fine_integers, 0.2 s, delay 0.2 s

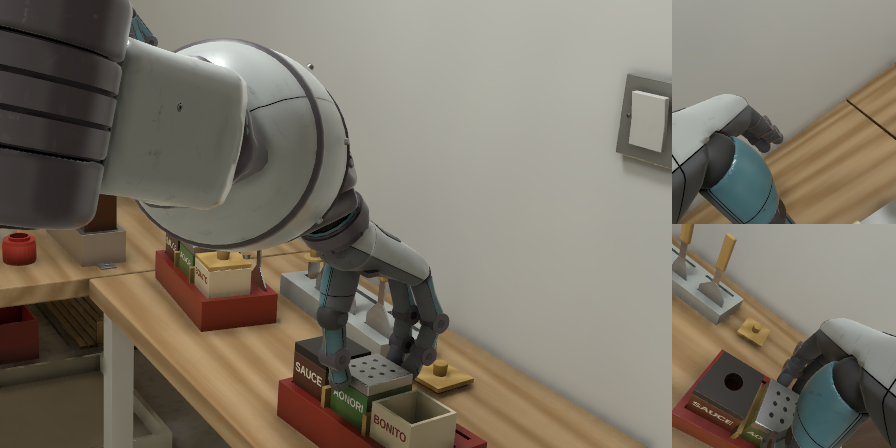R 684 -293 96, 2 -1 -100, 98 18 2, 56, tips 22 19 153, 30 95 155, 6 96 155. L 602 500 264, 0 0 -100, -100 0 0, 119, tips 21 14 152, 30 -130 154, 6 -130 154. Base. Camera 221 -1101 516, 43 85 -29, 90 -43 7
68437,-29277,9598,20031,23948,104,5591,2182,1911,15335,3049,9518,15481,603,9566,15505,60209,50038,26430,22212,-22207,0,11900,2137,1351,15194,2994,-12959,15360,582,-13011,15448,0,0,0

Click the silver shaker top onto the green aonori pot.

68475,-29193,11225,20031,23944,107,7016,2178,1069,15290,3051,10489,15383,601,10529,15407,60209,50037,26423,22212,-22205,6,11900,2138,1350,15194,2994,-12958,15361,582,-13009,15449,1,-3,0
